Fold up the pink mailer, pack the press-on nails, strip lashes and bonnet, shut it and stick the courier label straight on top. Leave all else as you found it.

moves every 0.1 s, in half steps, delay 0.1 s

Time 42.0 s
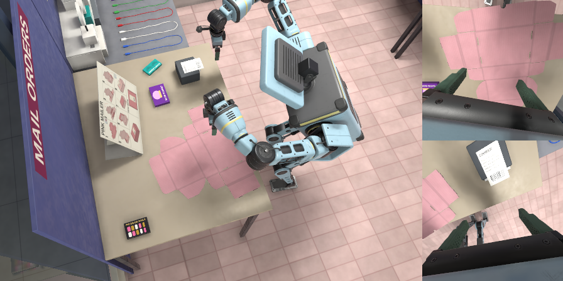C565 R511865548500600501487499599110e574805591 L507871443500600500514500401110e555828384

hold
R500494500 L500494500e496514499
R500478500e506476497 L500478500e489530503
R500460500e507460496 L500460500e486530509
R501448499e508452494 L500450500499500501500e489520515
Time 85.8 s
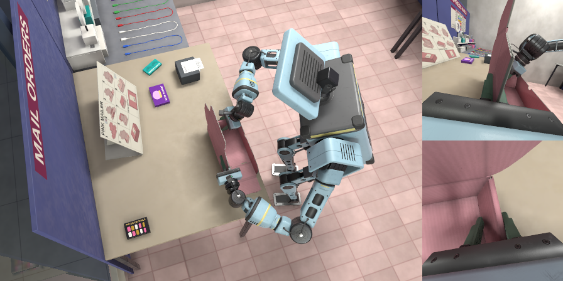C565 R520914462452588503469480593040e559865536 L520887408470499595595503530003e605888322

R499500513500500500479
hold
hold
hold
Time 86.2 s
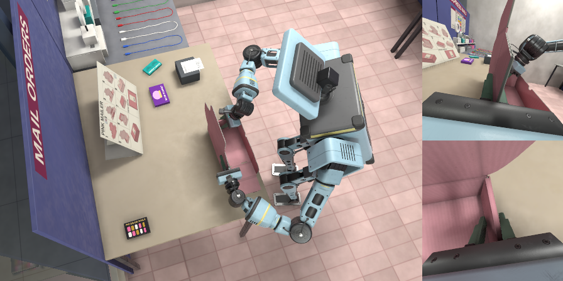C565 R520913464452588501469482593026e560865539 L520887409470499596595503530003e605888322

R497504503
hold
hold
R499508501503502500510e497496497
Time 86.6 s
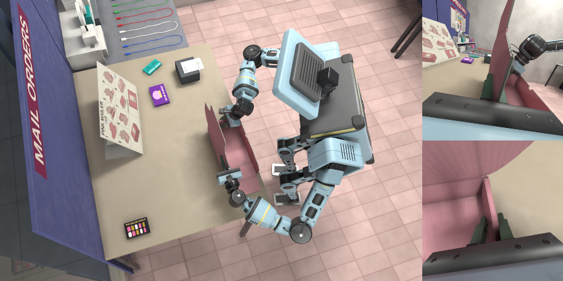C565 R520914464452588501469482593024e560865539 L520887409470499596595503530003e605888322

R499514501497500500500
R499520499493500499500
R500518497489500498487
R500518497491500497500
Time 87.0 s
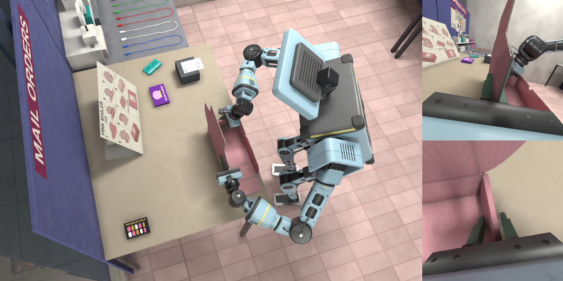C565 R520916464453588499469485594034e561866540 L519887408470499596595503530003e605888322

R500520500496500499500
R500522503499502499500
R500520503501502499490
R500516503503500500490
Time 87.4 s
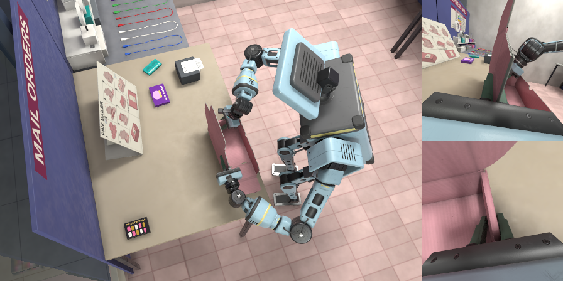C565 R520918463454588493469491595024e562868542 L520887408470499596595503530003e605888322

R500516500504500501490
R500516500506500500490
R501518499506502500492
R501518499506502500493
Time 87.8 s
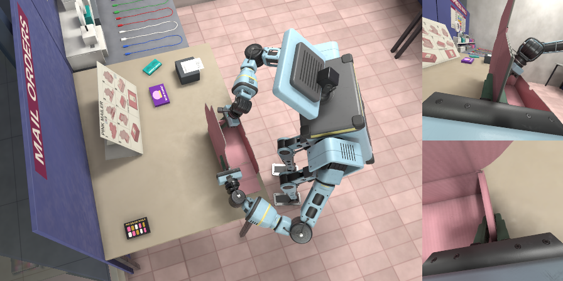C565 R519918464454589492468492595015e563868543 L520887408470499596595504530003e605888322

R501516499507500501494
R501516499507500501494
R501518499507502501497
R501522499
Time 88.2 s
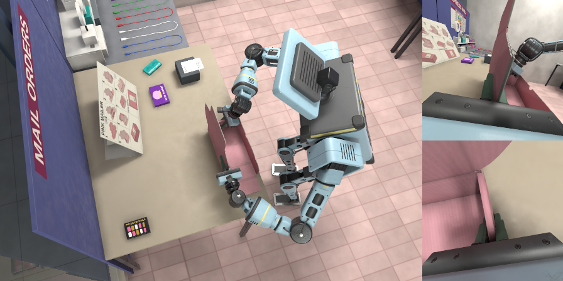C565 R519918464455589491468493595012e563868543 L520887408470499596595504530003e605888322

R501524499509502503508
R501524499506502503508
R501524496504502501508
hold
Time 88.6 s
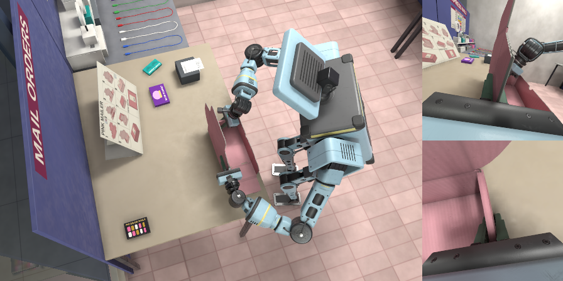C565 R519918464455589492468492594014e563868543 L520887408470499596595504530003e605888322

hold
R500510497497502500490 L503498503500500500527
R500500497490502499500 L510496498499498501540
R499496499492502500494 L519496465
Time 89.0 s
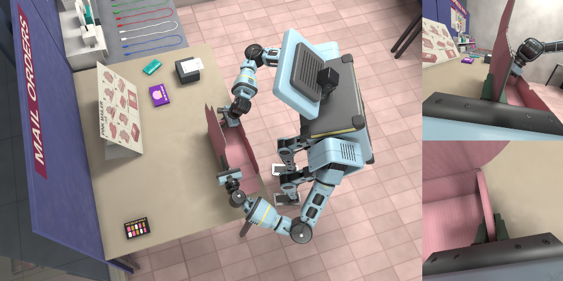C565 R520919464456589492468493595013e563868543 L520887408470499595595504530005e605888322

R497498503500502503495 L524500427
R500498500503500506495 L529502407
R500500500503500503495 L529502404500500500495
R500502500503500503500 L529502407
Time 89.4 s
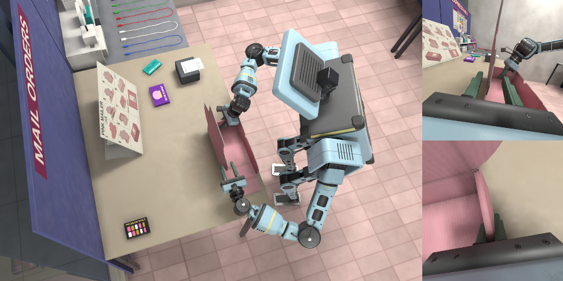C565 R520918463457589487469498595009e564869545 L525886396469500595595504531043e614884316

R496500499 L526502420500502494500
R486500492503508503500 L513506477495508473500
R474500484503516503500e482496464 L500510538486516454496
R468502478503520503500 L502514559471518449500
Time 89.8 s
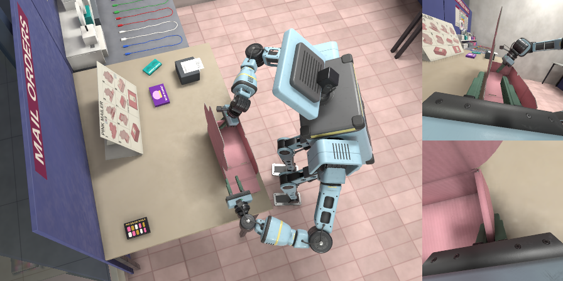C565 R519918463457589488470498595009e564869543 L530887382472504596596497528038e620877311

R470502483503518503500 L514516549457518455500
R483500489503512503500 L531520531441516467500
L544520514430514481496
L555516494422512501500
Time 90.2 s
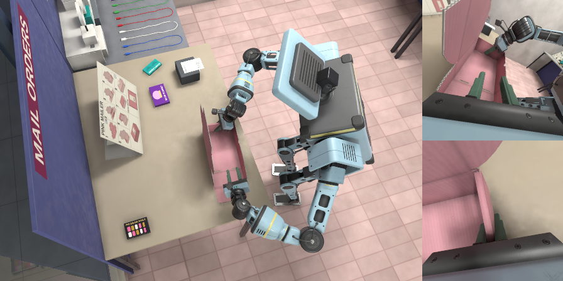C565 R513918459456589493482498598009e561869536 L533890392490539591594473521034e608867309

L563512479421512520500
L561516467428512536500
L554520463438514543500
L532512475464510530500
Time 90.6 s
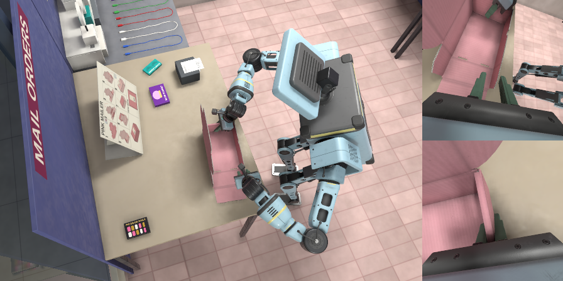C565 R513918459455589494482498598009e561869536 L546893389488581557597498523030e608854305

L511504491486504512500
hold
hold
L496526510
